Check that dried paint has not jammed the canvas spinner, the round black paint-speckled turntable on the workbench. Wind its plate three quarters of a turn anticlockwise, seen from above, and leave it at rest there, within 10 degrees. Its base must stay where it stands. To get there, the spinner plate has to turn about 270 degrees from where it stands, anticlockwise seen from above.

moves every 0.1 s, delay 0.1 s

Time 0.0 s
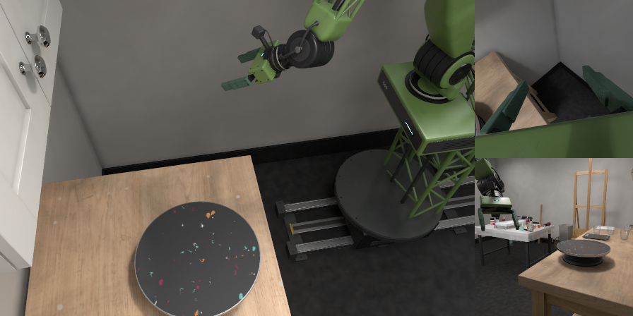C553 R495695470427560534538494592104e596560478

hold
B500500505
B500500518
B500500534
B500500549
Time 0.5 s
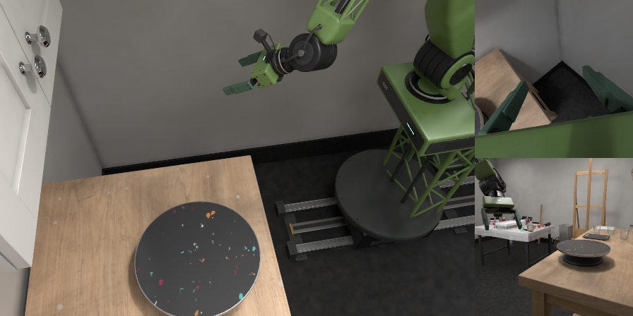C553 R497695461426560530533494594104e598560474

B500500560
B500500565
B500500565
B500500559
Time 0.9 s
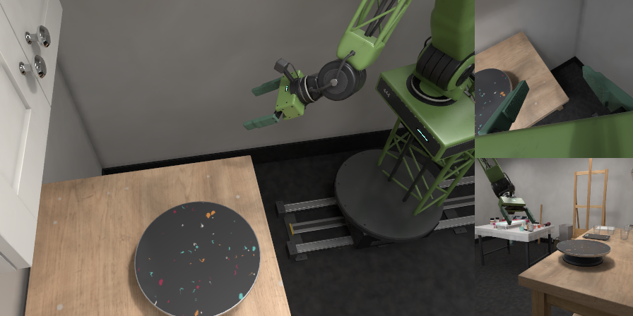C553 R511695428421560515515494599104e608560460

B500500549
B500500535
B500500518
hold
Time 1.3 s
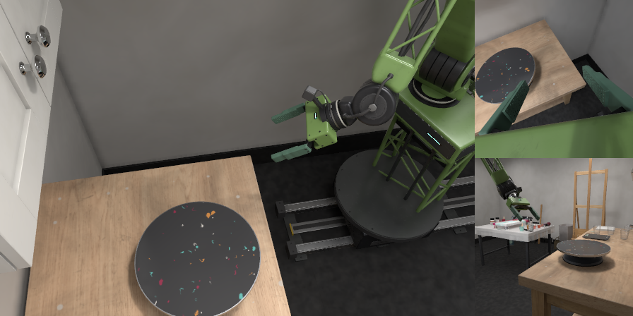C553 R522695410420560507504494600104e614560453

hold
hold
hold
R499500499500500500460
R494503492497498500460
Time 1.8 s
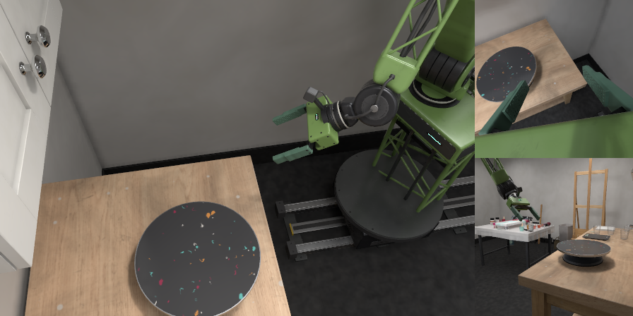C553 R521695410420560507504494600103e614560452

R488507483495497499460
R482511474492496498460
R478513468490494497460
R476517466490493496460
